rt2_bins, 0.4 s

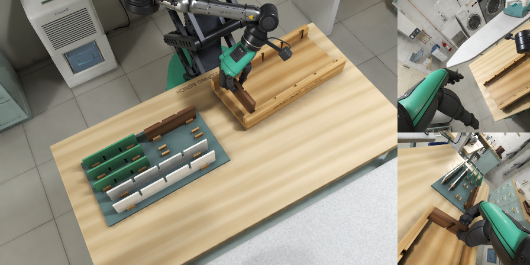R 552 -194 102, -6 1 -100, 3 -100 -1, 10, tips 15 33 124, 24 57 126, 6 58 125, -10 43 56, -22 42 51. L 457 149 385, 0 0 -100, -100 0 0, 96, tips 15 12 123, 21 -106 124, 4 -106 125, -13 -107 122, -28 -104 102. Camera 1148 -562 1038, -48 18 -86, 50 86 -9

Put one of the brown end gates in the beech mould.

0 126 128 123 128 121 128 255 128 128 128 128 128 128 128 128 128 128 128 128 128 128 128 128 128 128 128 128 128 0 128 128 128 128 128 128 128 128 128 128 128 128 128 128 128
